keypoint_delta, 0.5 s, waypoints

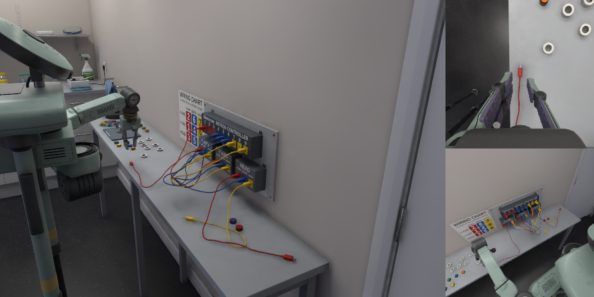R -436 562 1617, -12 97 22, 87 0 49, 28. Base. Camera 678, 0 34 94, 100 -1 0

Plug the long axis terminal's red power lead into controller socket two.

R498594501502500506505500500
